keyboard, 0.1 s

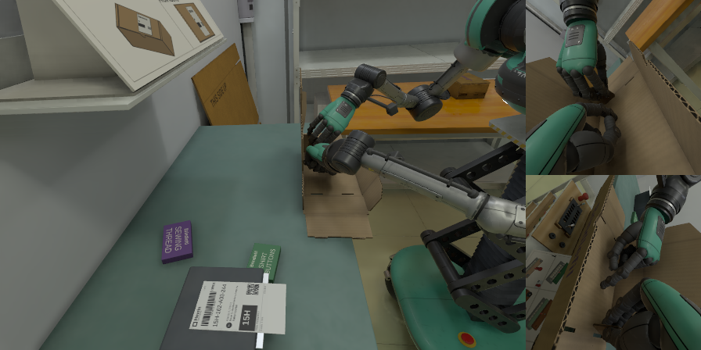R 137 367 718, -50 83 25, -45 0 -89, 0, tips 14 39 124, 22 49 125, 4 52 125, -12 54 121, -30 49 109. L 120 401 600, -20 94 28, 0 29 -96, 0, tips 33 -78 95, 30 -101 124, 5 -40 64, -10 -37 59, -22 -38 55. Base. Camera 1201, -4 54 84, 100 7 0

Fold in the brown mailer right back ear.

R> f1 L> index 0 -2 0
